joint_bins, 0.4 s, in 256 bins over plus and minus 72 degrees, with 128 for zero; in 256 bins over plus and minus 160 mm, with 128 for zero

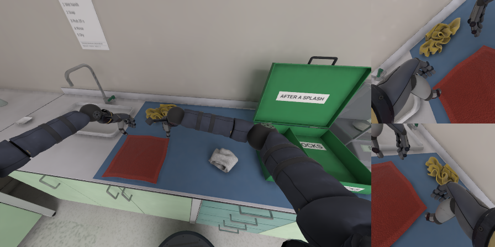R joints 72 15 -81 86 42 -68 64, 605 50 980, -1 11 -99, 98 22 2, 46, tips 15 16 124, 21 78 125, 4 78 125, -13 78 122, -27 80 110. L joints 73 50 -81 80 83 -46 6, 650 258 975, -3 -10 -99, -91 41 -2, 46, tips 15 -17 124, 21 -77 125, 4 -77 125, -12 -78 122, -28 -80 109. Torso joints 760. Base. Head -6 43. Camera 133 -8 1477, 73 -7 -68, -10 -100 0

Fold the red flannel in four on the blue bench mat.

126 121 128 120 124 127 133 124 128 128 128 128 128 128 128 128 128 128 128 128 128 128 128 127 126 129 123 130 128 126 120 128 128 128 128 128 128 128 128 128 128 128 128 128 128 128 128 128 128 128 128 128
